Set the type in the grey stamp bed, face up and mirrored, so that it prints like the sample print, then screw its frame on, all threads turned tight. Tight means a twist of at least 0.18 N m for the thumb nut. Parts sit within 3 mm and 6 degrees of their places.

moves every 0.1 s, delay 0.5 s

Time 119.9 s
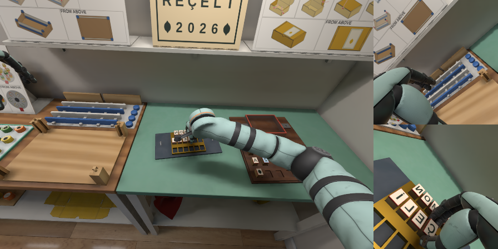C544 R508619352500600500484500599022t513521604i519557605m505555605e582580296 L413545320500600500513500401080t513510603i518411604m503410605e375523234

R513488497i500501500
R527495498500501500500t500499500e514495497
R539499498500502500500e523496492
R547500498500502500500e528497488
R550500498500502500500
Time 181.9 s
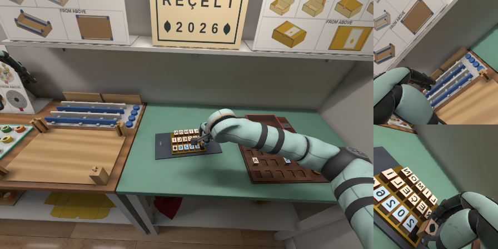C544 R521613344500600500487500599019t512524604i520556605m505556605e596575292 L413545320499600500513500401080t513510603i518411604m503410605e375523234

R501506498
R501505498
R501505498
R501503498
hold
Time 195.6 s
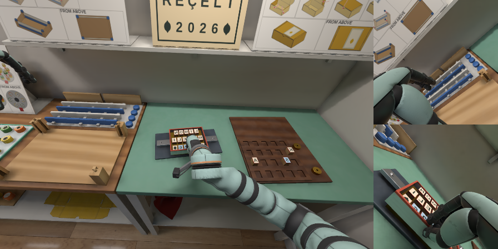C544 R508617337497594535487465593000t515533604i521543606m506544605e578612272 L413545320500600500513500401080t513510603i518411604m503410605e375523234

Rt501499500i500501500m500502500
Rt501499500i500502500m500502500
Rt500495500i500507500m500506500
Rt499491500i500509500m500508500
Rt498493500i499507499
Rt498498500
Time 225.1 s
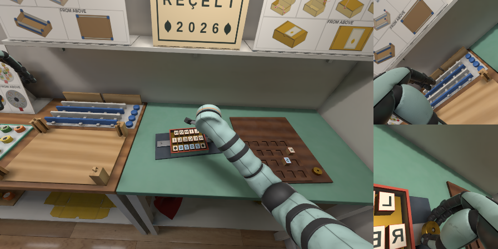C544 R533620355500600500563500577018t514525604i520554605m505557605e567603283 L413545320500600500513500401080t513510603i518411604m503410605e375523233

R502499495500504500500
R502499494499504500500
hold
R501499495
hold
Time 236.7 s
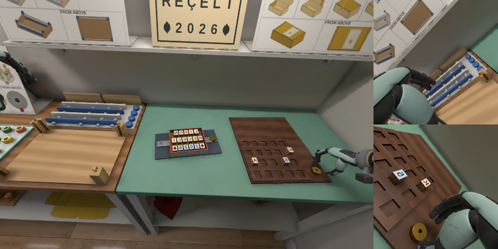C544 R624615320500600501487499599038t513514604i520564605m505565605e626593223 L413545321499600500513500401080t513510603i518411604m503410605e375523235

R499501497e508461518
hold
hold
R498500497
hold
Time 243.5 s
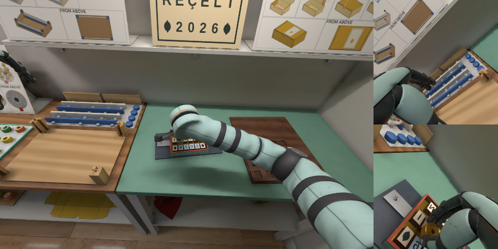C544 R494611345501600499487501599019t513523605i520553605m505556605e570583297 L413545320499600500513500401080t513510603i518411604m503410605e375523234

R502506498t500512497i500497499
Rt500509497i500499499m500493497
hold
hold
R500501496
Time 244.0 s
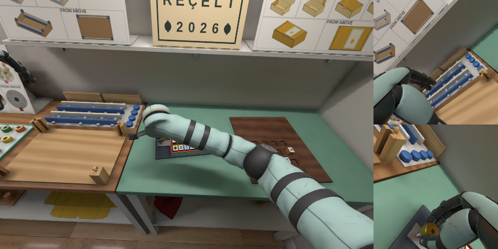C544 R478615348501600499487501599019t513523605i520553605m505556605e552582298 L413545320500600500513500401080t513510603i518411604m503410605e375523234

R499502495
R500503496
R501504497
R501504497
R501503497
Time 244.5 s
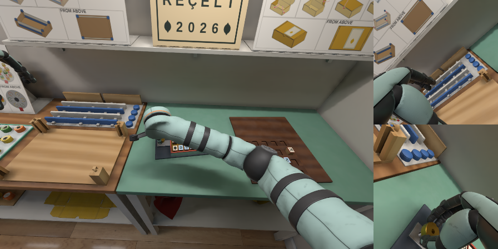C544 R478615348500600500487500599020t513522604i520553605m505556605e552582297 L413545320500600500513500401080t513510603i518411604m503410605e375523234

R502502497
hold
hold
R501502497t499508498m500494498
R501503497t500504499i500499500m500497499
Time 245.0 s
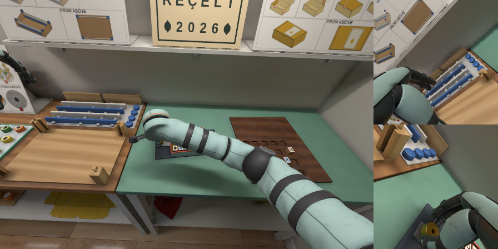C544 R477617348500600500487500599020t513522604i520553605m505556605e551583297 L413545320500600500513500401080t513510603i518411604m503410605e375523234

R501502497t500499500i500501500m500501500
hold
R502500497t500499500i500502500m500502500
R501500496t500499500i500502500
R496501490
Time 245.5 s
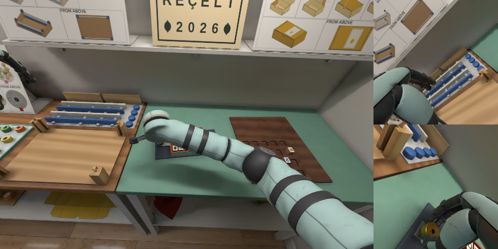C544 R477618348500600500487500599020t513522604i520553605m505557605e551584297 L413545320500600500513500401080t513510603i518411604m503410605e375523234

R494502486
R511501490
R529500498m500494499
R525501509m499490498
R509501514i497490499m500495499
R484500508m500499500
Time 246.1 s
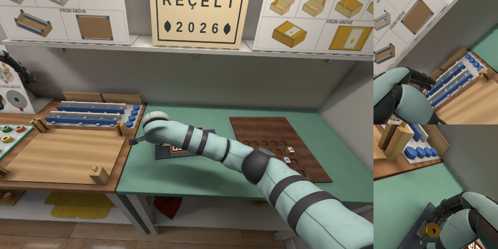C544 R476619347500600500487500599026t513520604i520556605m505561606e551584296 L413545320500600500513500401080t513510603i518411604m503410605e375523234

R468500496i500501500m500501500
R476500484m500501500
R495500479t506507500e495500499
R520500486t502503500
R535500498t500501500i500501500
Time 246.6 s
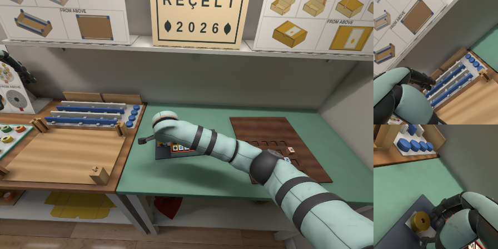C544 R482619350500600500487500599025t513520604i520557605m505558605e556585296 L413545320499600500513500401080t513510603i518411604m503410605e375523234

R527501509
R508501514i498493499m500495499
R483500508m500499500
R468500496i500499500
R477500484
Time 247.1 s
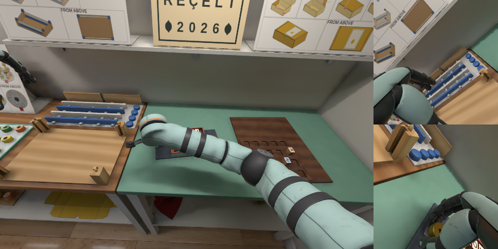C544 R477619345500600500487500599030t513520604i520558605m506566607e553585296 L413545320500600500513500401080t513510603i518411604m503410605e376523234

R496500479t507506500
R520500486t502502500i500501500e515503500
R534500498m500498499e525500503
R526501509
R508501514i498493500m500495499
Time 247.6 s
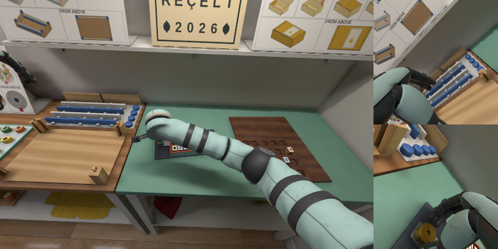C544 R476620350500600499487501599032t507514605i520558605m505559605e549584297 L413545320499600500513500401080t513510603i518411604m503410605e375523234

R483499508i499496500m500499500
R468500496i499499500
R477500484m500501500
R496500479t505507500
R520500486t502503500
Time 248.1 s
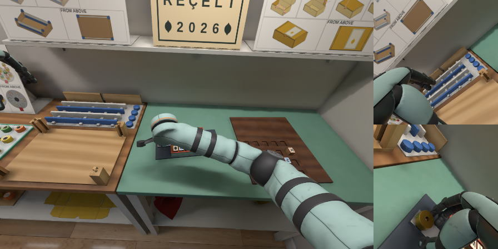C544 R483620347500600500487500599029t513519605i521562605m505560605e557586296 L413545320499600500513500401080t513510603i518411604m503410605e375523234

R535500498t500501500
R527501509m499491499
R508500515i499492499m500495499
R482499508m500499500e472484505
R468500496i500499500
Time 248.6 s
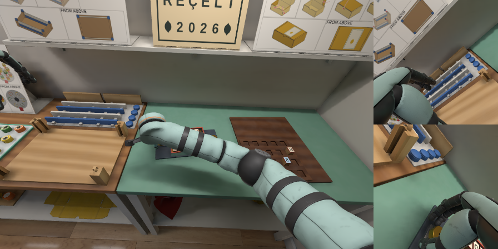C544 R475620346500600500487500599028t512519605i520559605m505561605e550585296 L413545320500600500513500401080t513510603i518411604m503410605e376523234

R477500484
R496500479t507506499i500501500
R520501486t502502500
R534500498
R527501509m499491498
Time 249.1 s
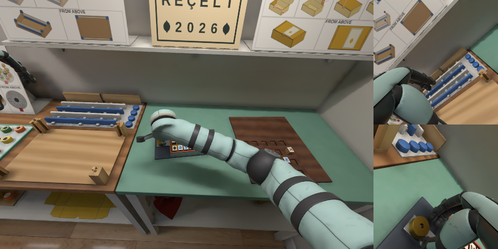C544 R479620351500600499487501599028t509518605i520558605m505558605e552584297 L413545320499600500513500401080t513510603i518411604m503410605e374523234

R508501515i498493499
R483499508m500499500
R469500497
R485500490
R507500489t506507499
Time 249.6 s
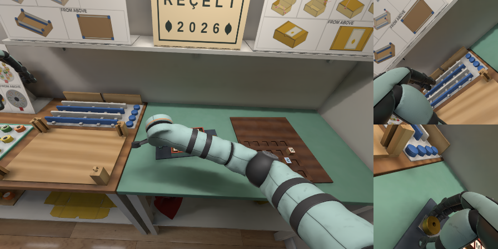C544 R481619346500600500487500599032t513519605i522566606m506563606e556586295 L413545320500600500513500401080t513510603i518411604m503410605e376523234

R513500492
Rt501501500
hold
R501500497t499499500
hold
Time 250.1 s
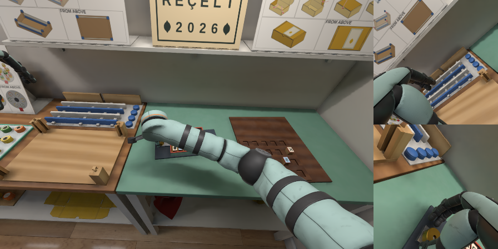C544 R476620349500600500487500599030t511517605i520559605m505559605e550585296 L413545320500600500513500401080t513510603i518411604m503410605e375523234

hold
hold
R503500498i500500501
hold
hold
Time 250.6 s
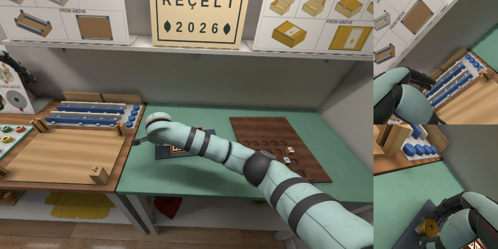C544 R478620348500600500487500599027t513520605i520559605m505559605e552586296 L413545320500600500513500401080t513510603i518411604m503410605e375523234

hold
R492500490i500500499e487494501
R487500485
R506500490
R527500498m500494498
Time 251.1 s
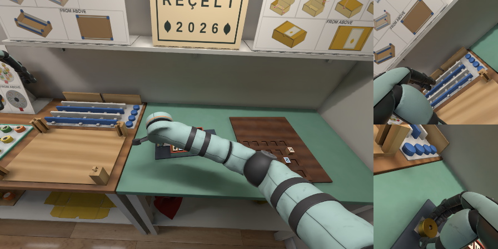C544 R479620348500600500487500599027t512519604i520560606m505559605e553586296 L413545320500600500513500401080t513510603i518411604m503410605e375523234

R524501509m499491498
R508501515i498493499
R484500508i499496500m500499500
R468500496i500499500m500501500
R476499483t503502500
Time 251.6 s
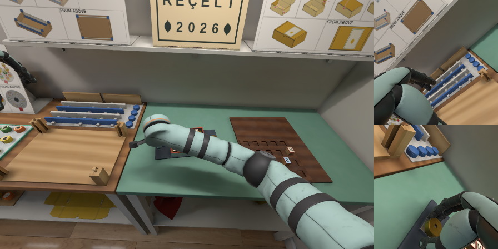C544 R479620345500600500487500599033t512519604i521564606m506565607e553586295 L413545320500600500513500401080t513510603i518411604m503410605e376523234

R495500478t507508500e495501499
R520501486t503503500e515503501
R535501498t501501500e525502502
R527501509m499492499
R508501514i498493499
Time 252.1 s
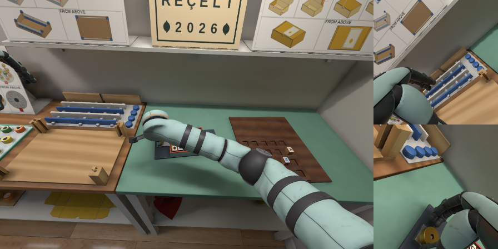C544 R474620349500600499487501599031t509515604i520559605m505558605e549584296 L413545320499600500513500401080t513510603i518411604m503410605e375523234

R483499508i499497500m500499500
R468500496
R476500484
R495500479t506507500
R520500486t502503500
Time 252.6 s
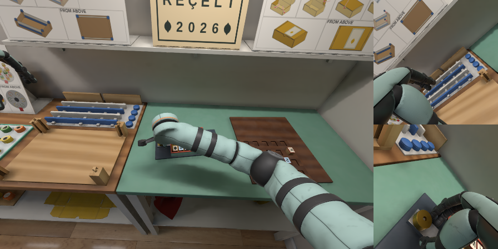C544 R483620349500600500487500599027t513520604i520560605m505559605e557586296 L413545320499600500513500401080t513510603i518411604m503410605e375523234

R535500498t500501500
R527501509m499492498
R508501514
R483500508m500499500e472485505
R468500496e462486502
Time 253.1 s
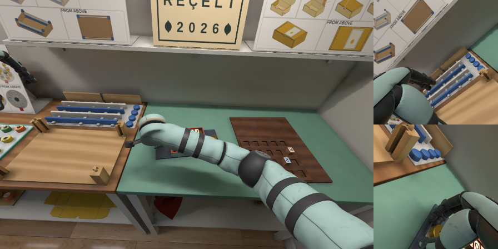C544 R475620345500600500487500599029t513519605i520559605m506563606e550585295 L413545320500600500513500401080t513510603i518411604m503410605e376523234

R476499484
R495500479t506507500
R520501486t502502500
R535500498
R527501510
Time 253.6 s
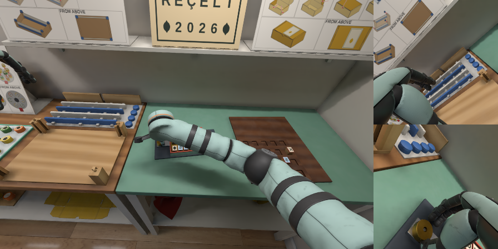C544 R478620350500600499487501599031t507515605i520559605m505559605e552585297 L413545320499600500513500401080t513510603i518411604m503410605e374523234

R508500515m499495499
R483499508
R468500496m500500499
R476500483m500501500
R496501479t506507499e495501498
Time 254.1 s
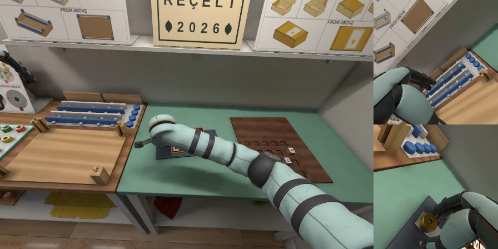C544 R482620346500600500487500599030t513520605i521564606m506561606e556587295 L413545320500600500513500401080t513510603i518411604m503410605e376523234

R520501486e516503501
R535500498t500501500m500499500
R527501509m499492499
R508501515m500494498
R483499508m500497499
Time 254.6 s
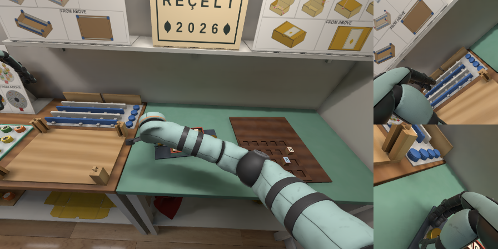C544 R474620347500600500487500599028t512518605i520559605m505559605e548585296 L413545320500600500513500401080t513510603i518411604m503410605e376523234

R469500497m500500499
R485500490m500501501
R507500489t507507500
R513500492t504505499
Rt501502500
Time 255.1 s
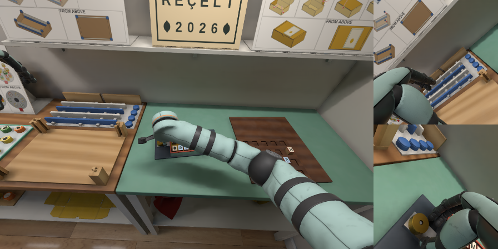C544 R481620351500600500487500599027t513520605i520559605m505558605e555586296 L413545320499600500513500401080t513510603i518411604m503410605e374523234

hold
Rt499499500
hold
Ri501500500
R497500494
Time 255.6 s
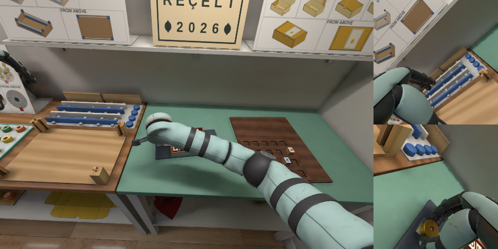C544 R479620348500600500487500599026t514520604i520559605m505559606e552586295 L413545320500600500513500401080t513510603i518411604m503410605e375523234

R489500488
R497500488
R520500494m500496498e514499502
R528500504500500500500i499500500m500492498e519496504
R518500514m499491497
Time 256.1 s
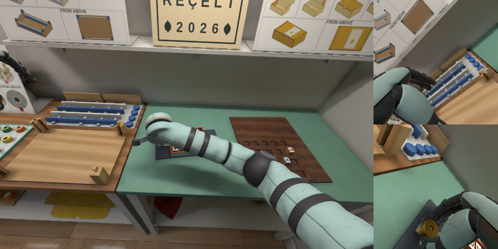C544 R478620348500600500487500599027t513519604i520559605m505559606e552586295 L413545320500600500513500401080t513510603i518411604m503410605e375523234

R496500513i498494499m500496499
R473500502m500501500
R471500489i500499500m500502501
R484500479t507506500i500501500
R508501482t504505500
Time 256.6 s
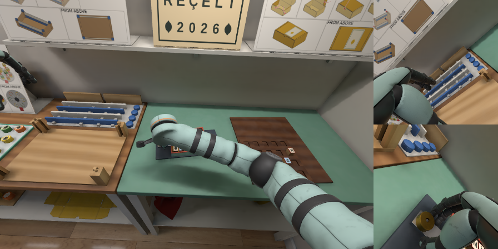C544 R483620348500600500487500599028t513519604i521562606m506559605e557587295 L413545320500600500513500401080t513510603i518411604m503410605e375523234

R530500492t501502500
R533500504
R520501514m499491498
R496500512i499494499m500497499e482485506
R472500502i500498500e464484504
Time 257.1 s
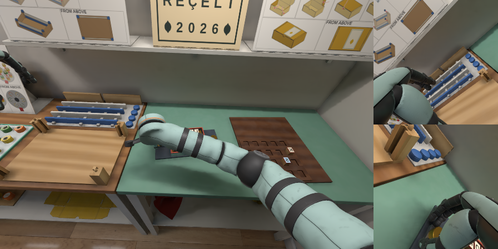C544 R474620346500600500487500599028t512519604i520559605m505560605e548585295 L413545320500600500513500401080t513510603i518411604m503410605e376523234

R475500493m500501500
R497499489
R512500491t505507499
Rt502503500
Rt500501500
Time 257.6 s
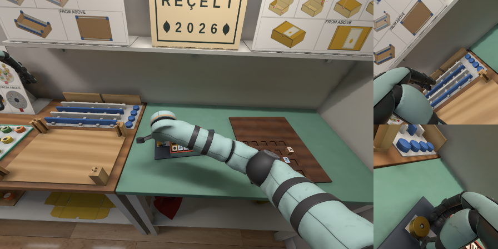C544 R479620351500600500487500599028t510518605i520559605m505558605e553586296 L413545320499600500513500401080t513510603i518411604m503410605e374523234

hold
R501500497t499499500
R501500497t499505500i500495500m500496500
R501500497
Rt500502500i500497500m500496500
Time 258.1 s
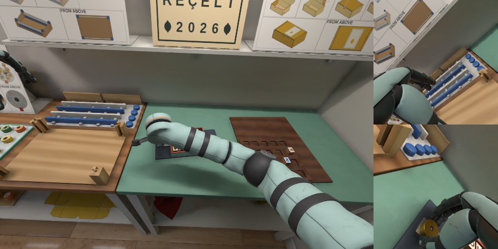C544 R478620348500600500487500599026t514520604i520559605m505559605e552586296 L413545320499600500513500401080t513510603i518411604m503410605e375523234

R501500497t501506498i499497499m500498499
Rt502518494i499491497m500493497
Rt503528489i498486495m499488495
R501500497500503500500t503530488i498485495m499487495
R501499497500509500500i498485495
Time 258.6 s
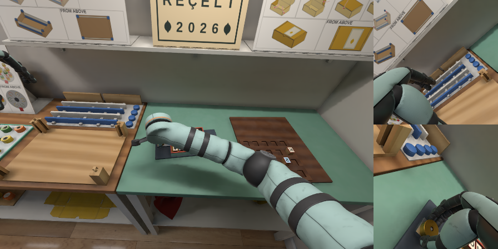C544 R478620348500600500487500599023t513521605i520557606m505557605e552586296 L413545320500600500513500401080t513510603i518411604m503410605e375523234

R502499497500513500500t504529488m500487495
R502500497500514500500
R502500497500511500500t506529487m500486494
R502499497500508500500
R502499497500505500500
R502500497500504500500t509529488
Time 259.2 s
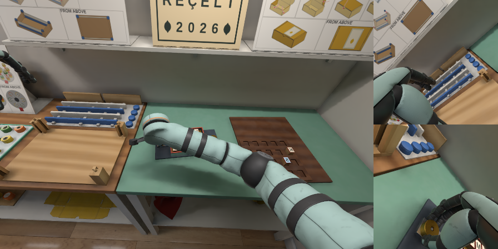C544 R478620348500600500496500600019t511524604i521555605m505556605e550586295 L413545320500600500513500401080t513510603i518411604m503410605e375523234

R502499497500505499500
R502499497499505500500
R502500496500504500500
R502500496500504500500t509528488m499487494
R502499496500504500500
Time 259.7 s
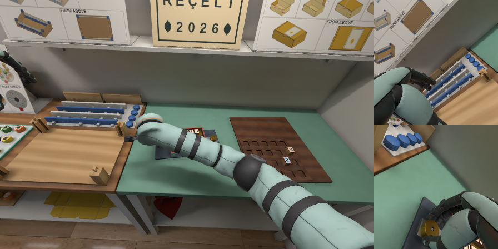C544 R478620348500600500512500599019t509524604i521554605m506556605e546587294 L413545320500600500513500401080t513510603i518411604m503410605e375523234

R502499496500505500500
R502500496500505500500
R502499496500504500500
R502499496499504500500
R502500496499505500500
